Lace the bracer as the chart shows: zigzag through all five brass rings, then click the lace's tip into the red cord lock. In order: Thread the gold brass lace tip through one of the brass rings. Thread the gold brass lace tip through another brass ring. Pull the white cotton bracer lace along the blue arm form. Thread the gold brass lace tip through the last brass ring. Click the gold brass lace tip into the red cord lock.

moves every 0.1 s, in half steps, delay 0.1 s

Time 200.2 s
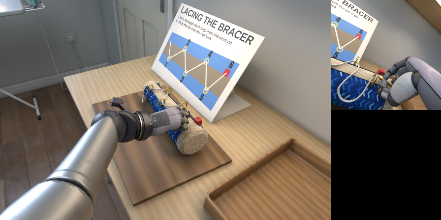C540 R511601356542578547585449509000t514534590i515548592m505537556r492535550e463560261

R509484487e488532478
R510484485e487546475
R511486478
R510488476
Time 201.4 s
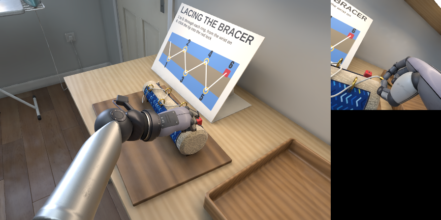C540 R515597350539580545587452511000t514534590i515548592m505537556r492535550e458573254

R503478495475500521500e513456517
R504476493472500526500e515456523
R502476493471498529500t501502499m500500501
R500474492471498529500
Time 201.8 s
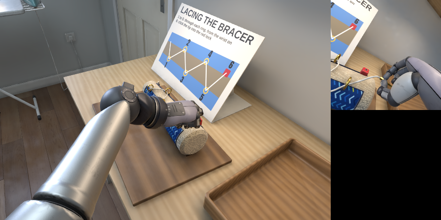C540 R516594348527591531593467517000t514534590i515548592m505537556r492535550e460565257

R492470486468496527500
R482470480468494527500
R470470475470492525500e502482508
R465472470475490521500e499492502
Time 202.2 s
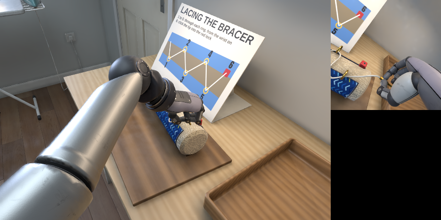C540 R514589345510599513596487524000t515535590i515548592m505537557r492535550e462556261

R468478474480492516500e498496499
R476482480484494511500e498496499
R485490490e501500502
hold
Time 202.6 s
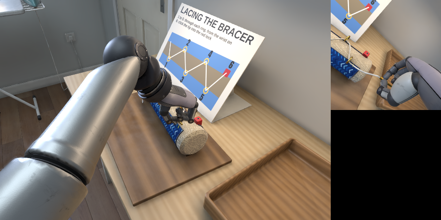C540 R508585340501600501596499529000t515535590i515548592m505537557r492535550e462555261

R496498501499500502500
hold
hold
hold
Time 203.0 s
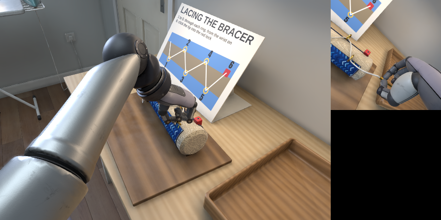C540 R508585339499600500596501530000t515535590i515548592m505537557r492535550e462555262

hold
R497500503 B500499500
R494500508 B500497500
R491500511 B500494500
R487498514 B500491500
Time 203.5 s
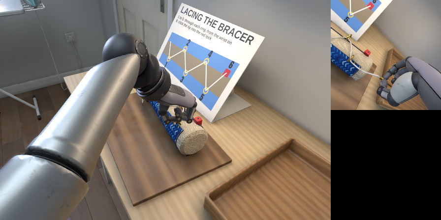C540 R508585340499600500596501529000t515535590i515548592m505537557r492535550e462555262

R484498519 B499489500
R481498522 B499488500
R478498525 B500487500
R474498528 B500486500
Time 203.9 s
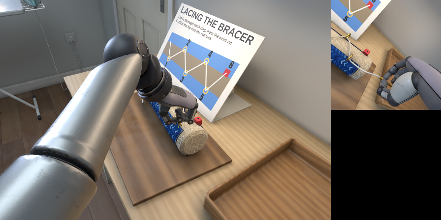C540 R508585339499600500596501529000t515535590i515548592m505537557r492535550e465553260

R475500530 B500485501
R475500530 B499485501
R475498530 B499485500
R474498528 B500486500
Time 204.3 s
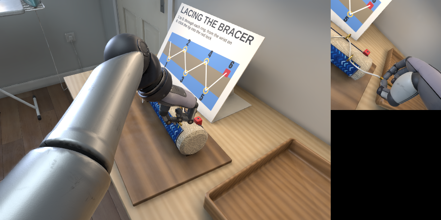C540 R508585339499600500596501530000t515535590i515548592m505537557r492535550e470549258

R476498525 B500487500
R480500524 B500488500
R481498522 B500489500
R484498517 B500491500
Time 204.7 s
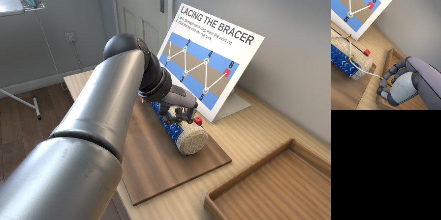C540 R508585339499600500596501530000t515535590i515548592m505537557r492535550e475546257

R487498514 B499494500
R490498509 B499496500
R493498506
hold
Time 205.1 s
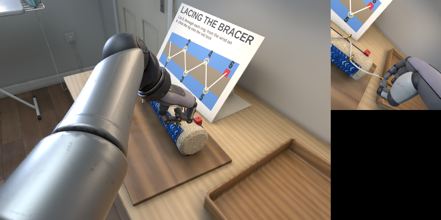C540 R508585339499600500595501530000t515535590i515548592m505537557r492535550e477544257

hold
Re504510499
Re510524499
Re516536500
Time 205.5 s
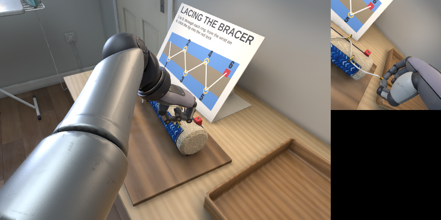C540 R508585340499600500595501530000t515535590i515548592m505537557r492535550e477544257

Re516540500
Re515538502
Re513536503
Re513536503
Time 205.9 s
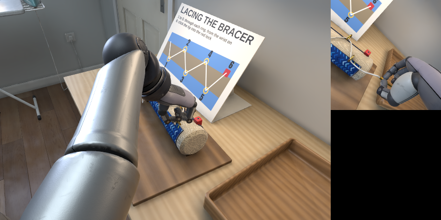C540 R508585340499600500595501530000t515535590i515548592m505537557r492535550e480550257

R498498501502500499500
R498498501507500502500
R501498502515502502500
R501498504524504506500
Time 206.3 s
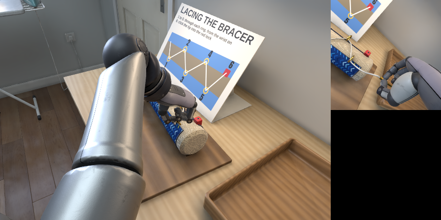C540 R508585340499600502596501530000t515535590i515548592m505537557r492535550e481555257

R502496506533504506500
R504496505539504508500
R504496505543504507500
R504498505544506509500
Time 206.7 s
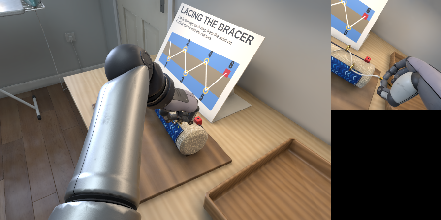C540 R508585341495597523596499527000t515535590i515548592m505537557r492535550e480559252

R504496505544506509500
R504496505544506511500
R504496507544504511500
R504498507542504511500
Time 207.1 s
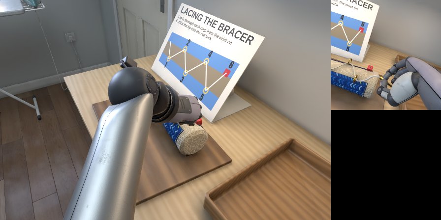C540 R509584343490587549597498523000t515535590i515548592m505537557r492535550e476565245

R505498509542504509500
R505498509544506509500
R507498511544506509500
R507498511544504509500
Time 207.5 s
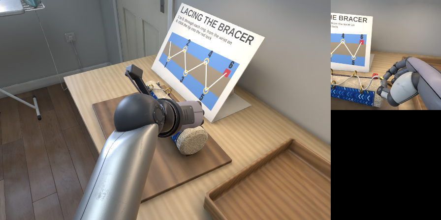C540 R510583345487570571598498520000t515535590i515548592m505537557r492535550e472570239

R508498512544502509500
R508496512544500509500
R510498514544498509500
R511498516544496509500
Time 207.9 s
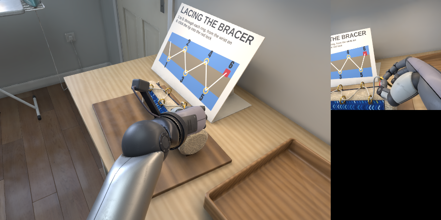C540 R512582348484547587598499518000t515535590i515548592m505537557r492535550e469573236

R513500517542492509500
R514502519542488509500
R514502519539486508500
R511504518533484506500
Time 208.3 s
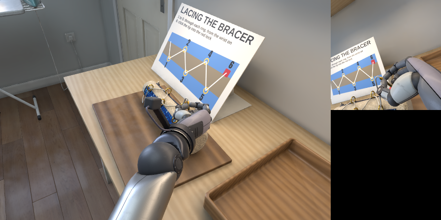C540 R514581351477521595597500524000t515535590i515548592m505537557r492535550e469574236

R509504516526484505500
R509504516524480504500
R511506518524474504500
R514508521524466504500
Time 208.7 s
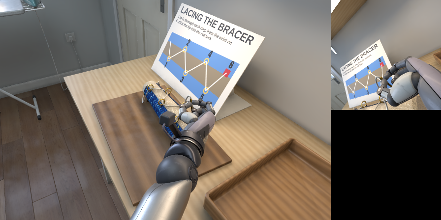C540 R516582354466504594594498534000t515535590i515548592m505537557r492535550e473572240

R514510521519462503500
R514512521515460502500
R512512522511458501500e540508562
R510514520504456501500
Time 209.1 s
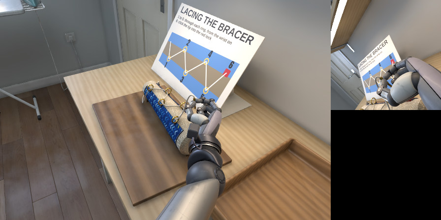C540 R518583357445492583583495555000t515535590i515548592m505537557r492535550e480569250

R512516520500456500500
R512512520498456501500
R512514520494456500500
R509514518489460499500
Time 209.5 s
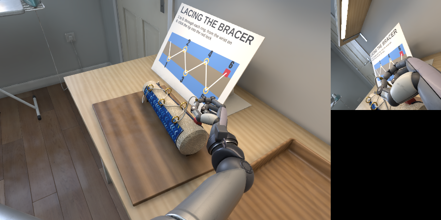C540 R520586360424492565565495576000t515535590i515548592m505537557r492535550e486570263

R506516515489466499500
R505516511491474498500
R502522506
R499526502498494499500
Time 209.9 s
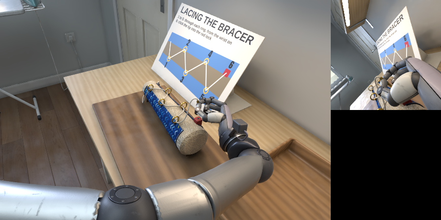C540 R521590362413496548548500588000t515535590i515548592m505537557r492535550e489571279

R498530501
R498524501
R498516501
hold
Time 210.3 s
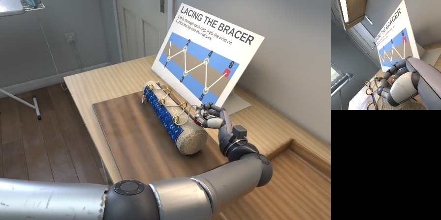C540 R521595362412496547547500588000t515535590i515548592m505537557r492535550e490574283

hold
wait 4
R496496499
hold
hold
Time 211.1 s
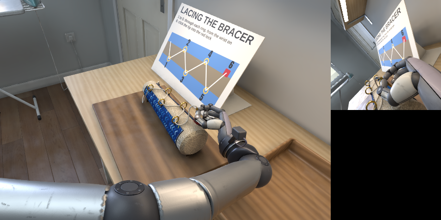C540 R521595362412496547547500588000t515535590i515548592m505537557r492535550e490574283

hold
R498500501
R498502501
R496504501
R496506499
R498506499
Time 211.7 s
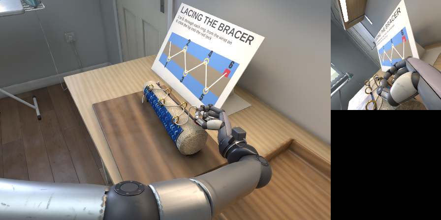C540 R521596362412496547547500588000t515535590i515548592m505537557r492535550e490575283

R498506499
R500504500
R502502499
R503500497
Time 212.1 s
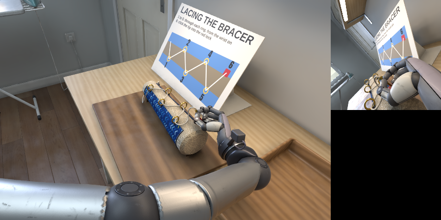C540 R521597362412496547547500588000t515534590i515548592m505537557r492535550e490575283

R503500497
hold
R502500499
hold
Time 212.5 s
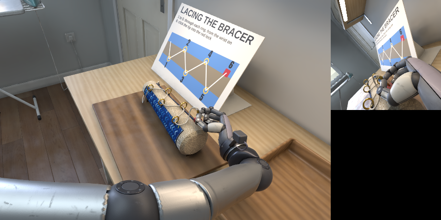C540 R522597361412496547547500588000t515534590i515548592m505537557r492535550e490576284

hold
hold
hold
hold
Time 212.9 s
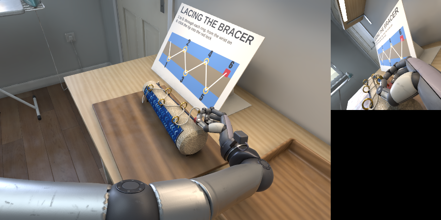C540 R522597361412496547547500588000t515534590i515548592m505537557r492535550e490576284

hold
hold
hold
Rt500503499i501497499r500500501
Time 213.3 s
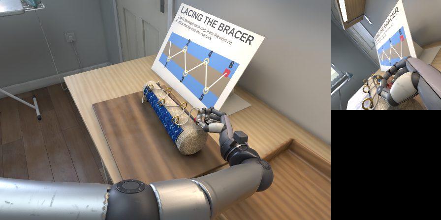C540 R522597361412496547547500588000t515534590i515548592m505537557r492535550e490576284

Rt500506497i501495497m500500499r499500500
Rt500508495i501492495m500500498r500501499
Rt500509495r500500498
Rm500500498r500501498
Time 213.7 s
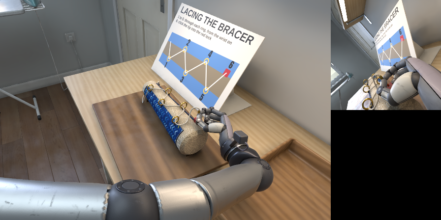C540 R522597361412496547547500588000t515535590i515548592m505537556r492535550e490576284

R498500501i502492496m500500498r500501498
R498502501
R498504501m500501498r500500499
R498506501t501510494i501491495r500500499
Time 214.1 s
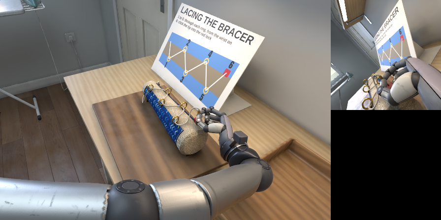C540 R522598361412496547547500588000t515535590i516548592m505537554r492536548e490576284

R498508501t501512492i501490494
Rt502514491i502488493
R500508500t502515489i502486491
Rt503517487i504485489
